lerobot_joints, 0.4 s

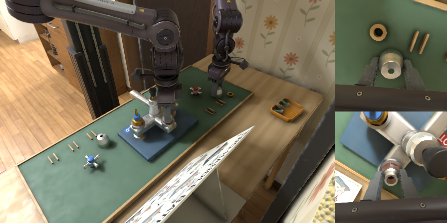R joints 75 2 -99 58 -74 -7 97, 521 10 111, 0 0 -100, -75 66 0, 29. L joints 78 48 -119 82 -51 -3 -38, 471 312 37, 0 0 -100, 28 -96 0, 43. Torso joints 836. Base. Camera 934 -298 580, -60 45 -66, 62 78 -4
{"right_j1.pos": 75.4, "right_j2.pos": 2.4, "right_j3.pos": -99.2, "right_j4.pos": 57.9, "right_j5.pos": -73.8, "right_j6.pos": -7.4, "right_j7.pos": 97.2, "right_grip.pos": 26, "left_j1.pos": 77.8, "left_j2.pos": 47.5, "left_j3.pos": -118.7, "left_j4.pos": 81.7, "left_j5.pos": -51.4, "left_j6.pos": -3.4, "left_j7.pos": -38.4, "left_grip.pos": 39, "t1.pos": 835.6, "forward.pos": 0.0, "left.pos": 0.0, "turn_left.pos": 0.0}

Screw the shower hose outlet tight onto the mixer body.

{"right_j1.pos": 72.5, "right_j2.pos": 2.8, "right_j3.pos": -93.5, "right_j4.pos": 56.8, "right_j5.pos": -76.6, "right_j6.pos": -12.4, "right_j7.pos": 129.9, "right_grip.pos": 0, "left_j1.pos": 77.8, "left_j2.pos": 47.6, "left_j3.pos": -118.7, "left_j4.pos": 81.8, "left_j5.pos": -51.4, "left_j6.pos": -3.5, "left_j7.pos": -38.4, "left_grip.pos": 30, "t1.pos": 835.5, "forward.pos": -0.1, "left.pos": 0.0, "turn_left.pos": 0.0}
